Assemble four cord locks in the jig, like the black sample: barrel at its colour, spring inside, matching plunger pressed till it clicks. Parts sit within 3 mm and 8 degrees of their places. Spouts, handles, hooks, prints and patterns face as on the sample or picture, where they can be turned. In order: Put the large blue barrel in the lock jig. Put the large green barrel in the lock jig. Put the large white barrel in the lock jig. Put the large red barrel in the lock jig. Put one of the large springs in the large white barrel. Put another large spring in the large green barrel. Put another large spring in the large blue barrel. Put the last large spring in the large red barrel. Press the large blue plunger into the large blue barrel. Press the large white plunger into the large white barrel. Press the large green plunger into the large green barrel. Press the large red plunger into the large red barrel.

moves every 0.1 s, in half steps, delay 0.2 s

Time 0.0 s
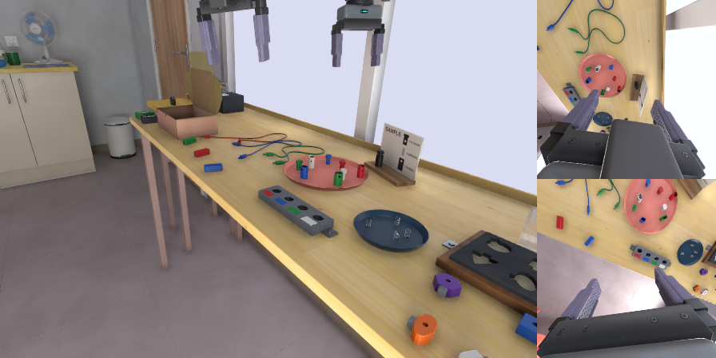C524 R488510403511599505593491463094e399465434 L557514457504599489598498521094e477467505

hold
B502497500
B508491500
B516482500
B523472500
B529464500
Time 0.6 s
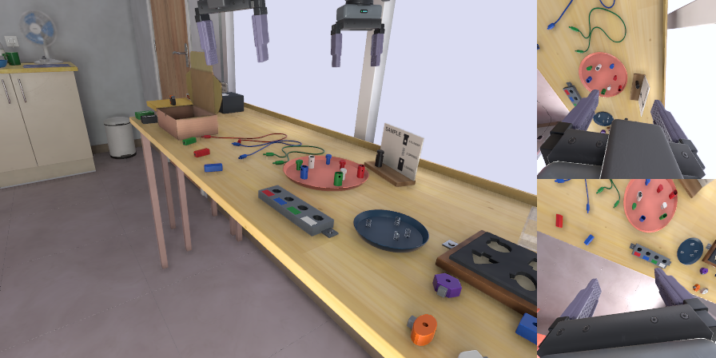C524 R487510399511599505593491463094e398465429 L556514452504599490598498521094e476467500

B534459500
B537455500
B539453501
B540452501
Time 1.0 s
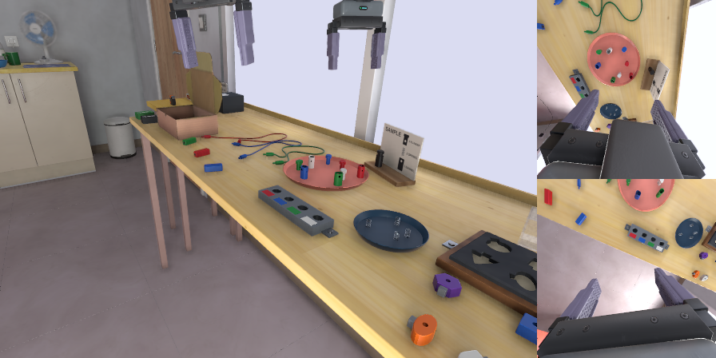C524 R480510376511599505593491463094e391465407 L549514429504599489598498521094e469467478

B539453500
B536456500
B532461500
B527468500
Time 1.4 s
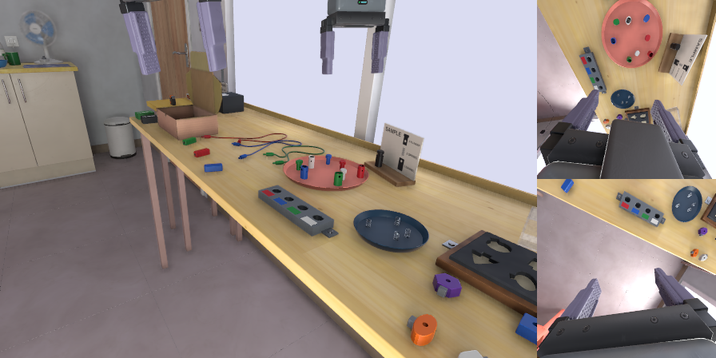C524 R472510350511599505593491463094e383465381 L542514403504599489598498521094e461467452

B520476500
B513484500
B506493500
hold
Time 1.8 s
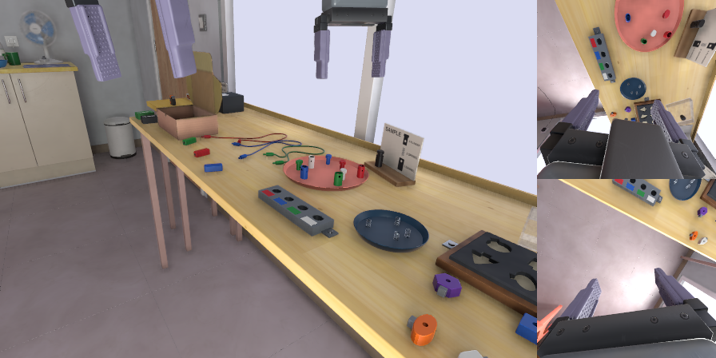C524 R468510335511599505593491463094e379465366 L537514389504599489598498521094e457467437

hold
hold
hold
hold
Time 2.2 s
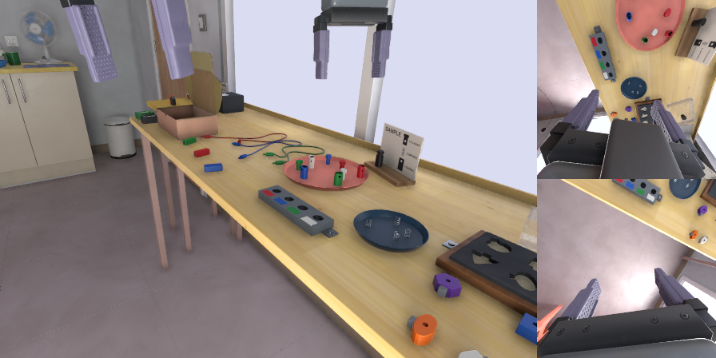C524 R468510336511599505593491463094e379465366 L537514389504599490598498521094e457467437

hold
hold
L503502506502506498500
L509506515505518493500
L515510526506530489500
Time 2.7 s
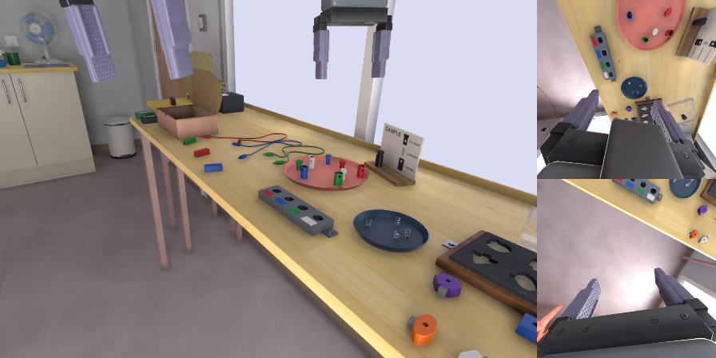C524 R468510335511599505593491463094e379465366 L538515389505599490599497517094e457467437

L518512533509544484500
L521514541513556481500
L525514548517568479500
L523516549519580478500
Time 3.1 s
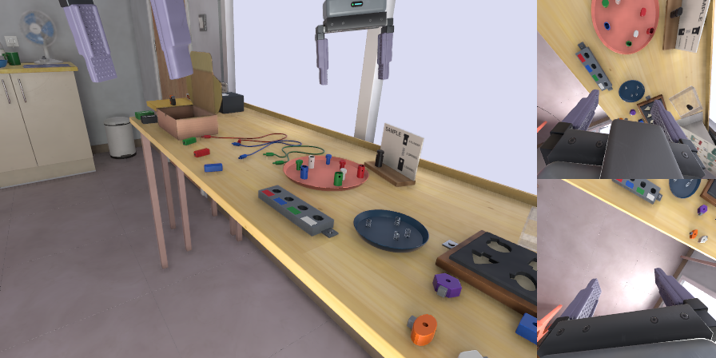C524 R468510335511599505593491463094e379465366 L542517396513599494598486485094e456466442

L519516547520588478500e479492544
L512516545520594478500e479488553
L503514542521600480500e479486553
L491512538522604484500e480484550
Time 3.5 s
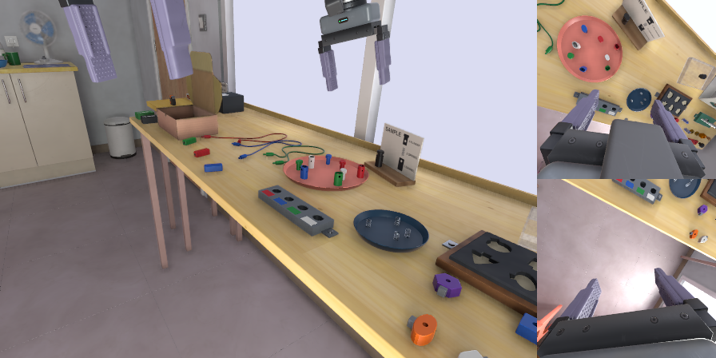C524 R468510335511599505593491463094e379465366 L546521407528596496563479426094e452464453

L480512534520604486500e480484548
L469512532516600489500e480482546
L459512530515596491500e481482544
L450510527513590494500e483480540
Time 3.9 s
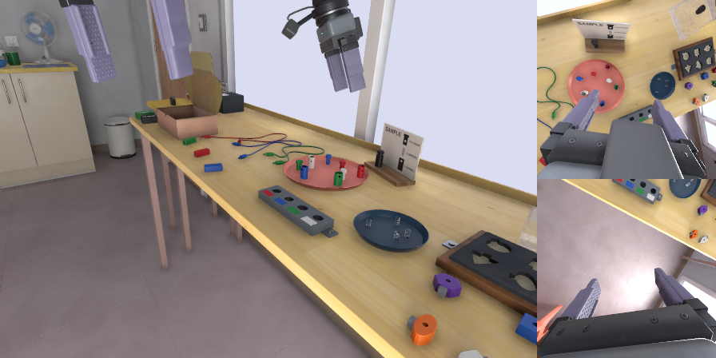C524 R468510335511599505593491463094e379465366 L542523415532594486488490401094e448460464

L448508526509580496500e484482535
L450506525508568497500e489484530
L455504522506556499500e490488524
L462502517502542502500e495490517
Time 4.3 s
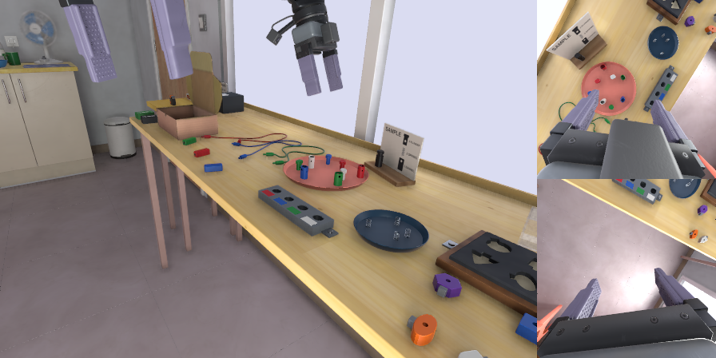C524 R468510335511599505593491463094e379465366 L531525421524594476432499427094e444456473

L476502512500528502500e498492513
L487502506500514500500
hold
hold
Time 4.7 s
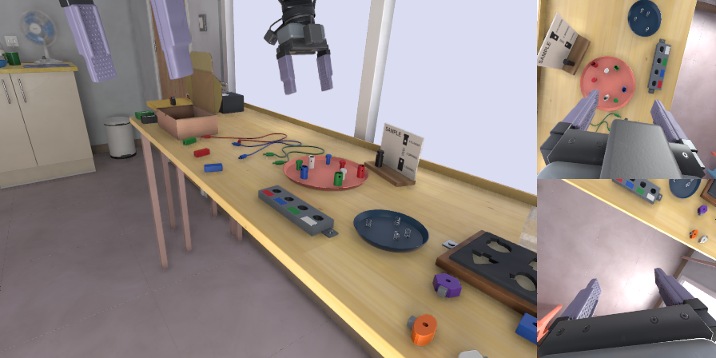C524 R468510335511599505593491463094e379465366 L525525424518594472416500445094e443454476

hold
hold
R500502500 L500502500
R500512500e500512500 L500510500e502512500
R500524500e500528500 L500524500e502528500
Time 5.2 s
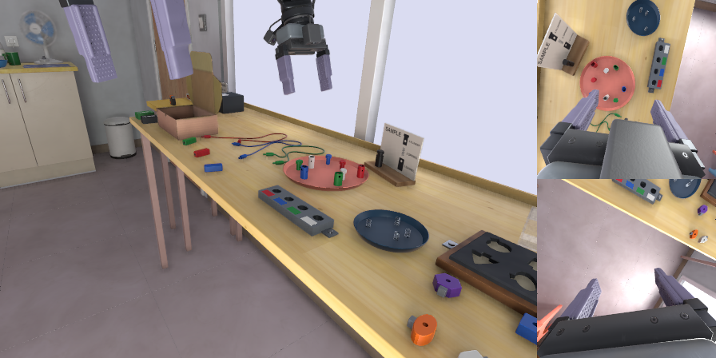C524 R468510335511599505593491463094e379465366 L525526424518594472417500445094e443454476

R500538500e500538500 L500538500e502540500
R500548500e500542502 L500548500e500542500
R500550500e500542502 L500550500e500542500
R500546500e500540500 L498546500e500542498
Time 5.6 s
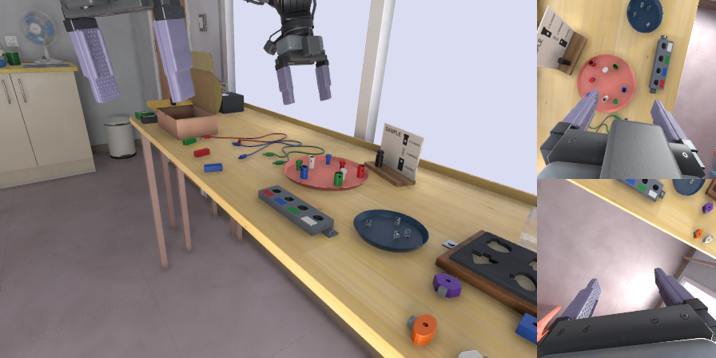C524 R468518335511599505593492463094e379472366 L525534424518594472417500445094e443462476

R500540500e500540500 L500542500e500540500
R500538500e500540500 L500538500e502540500
R500540500e500540500 L500538500e502540500
R500540500e500540500 L500540500e500540500
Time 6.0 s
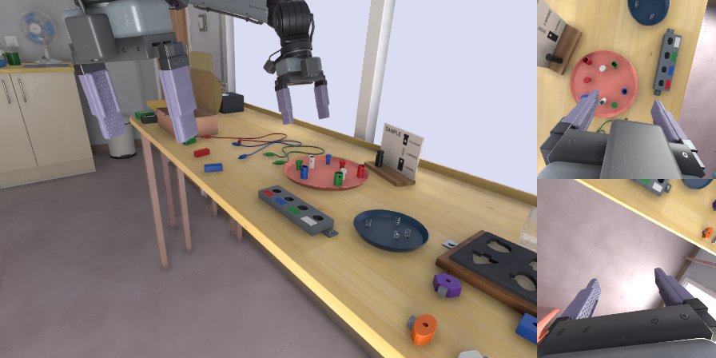C524 R468528335511599505593491463094e379481366 L525544424518594472417500445094e443471476

R500538500e500540500 L500540500e500540500
R500538500e500540500 L500540500e500540500
R500534500e500540498 L500534500e502540500
R500522500e501534496 L500520500e502534502
